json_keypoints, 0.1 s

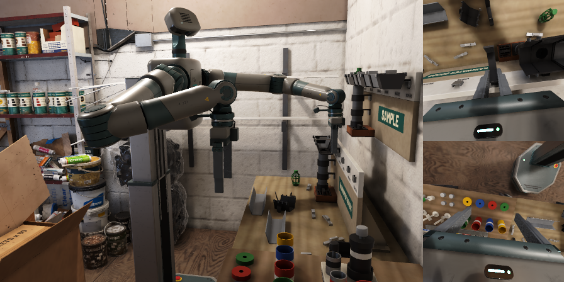R 338 -511 342, 0 0 -100, 0 100 0, 128. L 738 233 280, 1 0 -100, 0 100 0, 21. Base. Camera 522 -1449 640, -22 96 -18, 98 22 -3
{"right": {"points": [338.6, -511.3, 461.9, 338.4, -585.1, 341.8, 338.3, -437.1, 342.1]}, "left": {"points": [737.6, 233.4, 400.2, 738.4, 254.0, 280.2, 738.4, 213.0, 280.2]}, "base": [0.0, 0.0, 0.000]}

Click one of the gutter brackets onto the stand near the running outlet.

{"right": {"points": [338.5, -510.9, 462.0, 338.4, -584.9, 342.0, 338.4, -436.9, 342.0]}, "left": {"points": [737.5, 233.2, 384.3, 738.3, 249.5, 264.3, 738.4, 216.9, 264.3]}}
